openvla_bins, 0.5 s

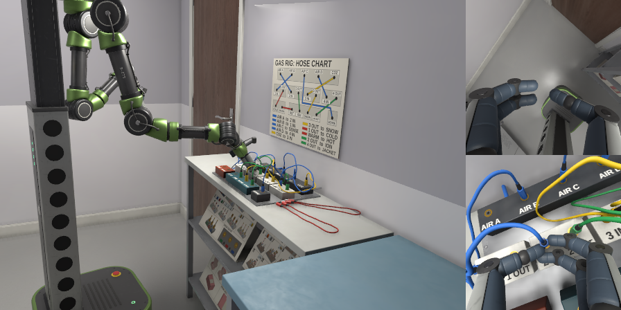R 93 61 1581, 56 76 34, 13 32 -94, 0, tips 0 -7 127, 12 14 132, -12 -2 126. L -522 -223 1962, -13 83 55, 86 37 -35, 16, tips 0 17 130, 12 -16 131, -12 -16 130. Base. Camera 1334, 3 -97 -24

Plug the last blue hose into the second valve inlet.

128 128 130 128 128 128 0 128 128 128 128 128 128 128 128 128 128 128 128 128 128 128 33 128 128 128 128 128 128 128 128 128 128 128 128
